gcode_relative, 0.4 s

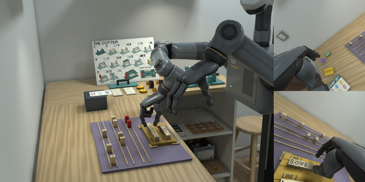R 506 -62 893, 3 1 -100, 94 -35 2, 12, tips 17 26 124, 25 67 125, 6 44 75, -13 40 66. L 504 337 1111, 0 0 -100, -100 0 0, 96, tips 17 13 122, 29 -106 123, 6 -107 125, -18 -107 121. Camera 875 1169 1449, -24 -92 -31, -96 26 -4

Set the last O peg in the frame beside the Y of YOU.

T1 G91 G1 X87.9 Y23.7 Z-4.0 A0.0 B1.2 C0.4 S12.1
